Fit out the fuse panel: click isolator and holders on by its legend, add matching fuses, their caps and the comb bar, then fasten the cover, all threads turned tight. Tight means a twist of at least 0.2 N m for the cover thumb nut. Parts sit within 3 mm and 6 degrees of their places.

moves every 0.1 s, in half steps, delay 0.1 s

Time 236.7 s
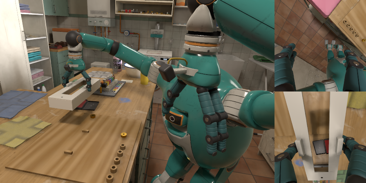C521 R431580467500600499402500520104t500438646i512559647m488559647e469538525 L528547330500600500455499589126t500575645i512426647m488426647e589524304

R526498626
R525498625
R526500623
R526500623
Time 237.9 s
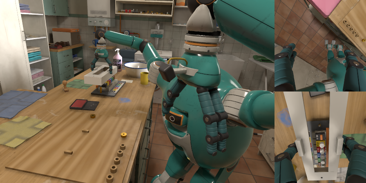C521 R447580548500600499402500520104t500438646i512559647m488559647e517538557 L528547330500600500455500589126t500575645i512426647m488426647e589524304

R521506600
R515512578
R511518555
R506518532
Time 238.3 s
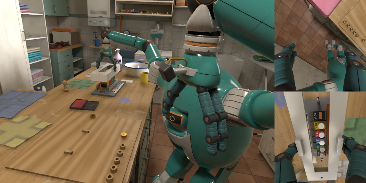C521 R451582568500600499402500520104t500438646i512559647m488559647e522539558 L528547330500600500455500589126t500575645i512426647m488426647e589524304

R502510511
R502504501
hold
hold
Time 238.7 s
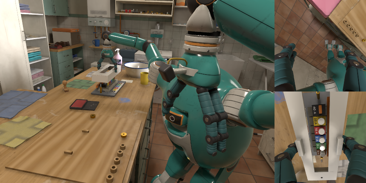C521 R452584571500600500402500520104t500438646i512559647m488559647e523539558 L528547330500600500455500589126t500575645i512426647m488426647e589524304

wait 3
R497512500
R496528502498500499500
R497540500
R500546500
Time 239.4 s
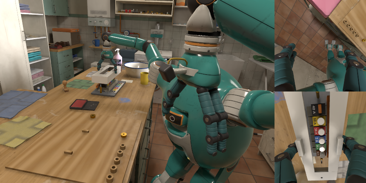C521 R452587571501600499402501520104t500438646i512559647m488559647e523539558 L528547330500600500455500589126t500575645i512426647m488426647e589524304

R500542500
R500534500e502512504
R500524500
R500514500
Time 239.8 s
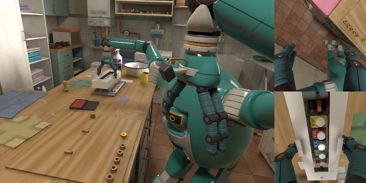C521 R451596571501600499402501520104t500438646i512559647m488559647e524541559 L528547330500600500455500589126t500575645i512426647m488426647e589524304

R502506501
hold
hold
hold
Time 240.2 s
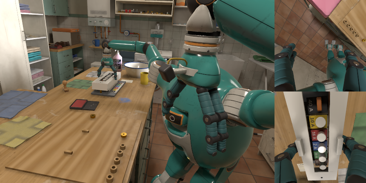C521 R452598571501600499402501520104t500438646i512559647m488559647e524542559 L528547330500600500455500589126t500575645i512426647m488426647e589524304

hold
R501502498502500501500
R501504498502500504500
R502508501
R500512500
R500514500
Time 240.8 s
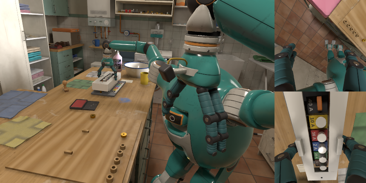C521 R452599571499600500402499520104t500438646i512559647m488559647e525542559 L528547330500600500455500589126t500575645i512426647m488426647e589524304

R500514500
R500514500
R500514500
R500510500
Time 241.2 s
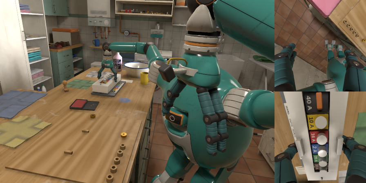C521 R452603571499600500402499520104t500438646i512559647m488559647e525542559 L528547330500600500455500589126t500575645i512426647m488426647e589524304

R500508500
R500506500
hold
R500502500
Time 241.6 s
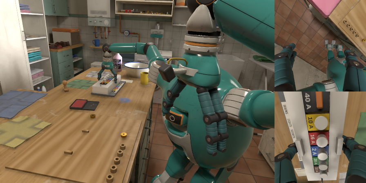C521 R452605571499600500402499520104t500438646i512559647m488559647e525543559 L528547330500600500455500589126t500575645i512426647m488426647e589524304

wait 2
Rt500514501i500488501m500488501
Rt500499500i500500501m500500501
Rt500499500i500502500m500502500
R501498498t500498500i500503500m500503500
R500496500t500497501i500503500m500503500
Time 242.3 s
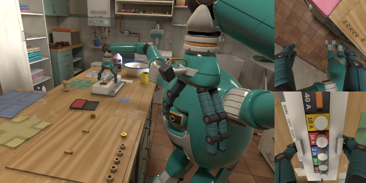C521 R452605571499600500402499520108t500435646i512560647m488560647e525543559 L528547330500600500455500589126t500575645i512426647m488426647e589524304

R500486500t500494500i500508500m500508500
R500450500i500508500m500508500
R500422500
R501442498
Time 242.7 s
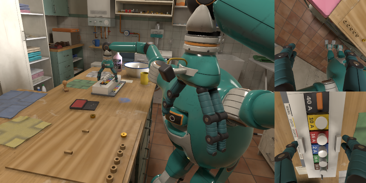C521 R452600571499600500402499520122t500430646i512568647m488568647e525542559 L528547330500600500455500589126t500575645i512426647m488426647e589524304

R501478498
R500498500
hold
hold
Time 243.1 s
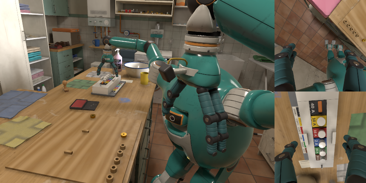C521 R452592571499600500402499520125t500429645i512570647m488570647e525540559 L528547330500600500455500589126t500575645i512426647m488426647e589524304

hold
R499472492t500509500i500492500m500492500e496502499
R498446476500498500500t500513500i500489500m500488500e494498498
R497440440500490500500t500511500i500489500m500489500e494494498
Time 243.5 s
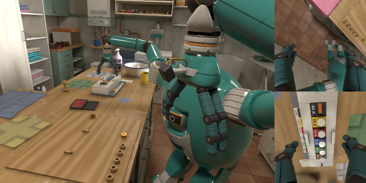C521 R452588569499600500402499520115t500434646i512565647m488565647e525540559 L528548330500600500455500589126t500575645i512426647m488426647e589524304

R497450406500482500500t500507500i500490500m500490500e492492497
R497472386500472500500t500505500i500489500m500489500e487496498
R496490380500464497500t500504500i500489500m500489500e481500499
R494498379498458499500t500506500i500489500m500489500e471500496
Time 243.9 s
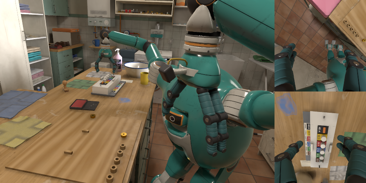C521 R451580549499600500400499504091t500444646i512552647m488551647e524539558 L528547330500600500455500589126t500575645i512426647m488426647e589524304

R496500378498454499500t500507500i500489500m500489500e462500494
R496500378500450500500t500508500i500489500m500489500e454500491
R496500378498446499500t500508500i500489500m500488500e443496486
R496502378498444499500t500509500i500488500m500488500e434498481
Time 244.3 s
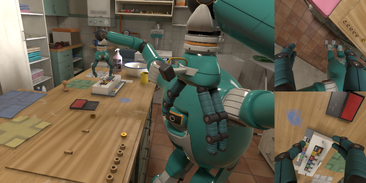C521 R450580523499600501405499469070t500452646i512539647m488538647e516539557 L528548330500600500455500589126t500575645i512426647m488426647e589524304

R496500378498444499500t500509500i500494500m500495500
R496500378500444500500t500510500i500494500m500494500
R497500376498444499500t500512500i500496500
R495500375498446499500t500502499i500496499m500496499
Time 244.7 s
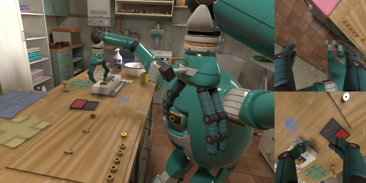C521 R450580497500600501426500433049t500463646i512530647m488530647e500538551 L528547330500600500455500589126t500575645i512426647m488426647e589524304

R494502376498448499500t500509498i500490498m500491498
R496506378500450500500t500503499i500498499m500498499
R496514380500454500500t500510498i500494499m500494499
R497540393497458500500t500501501i500504501m500504501e434502431
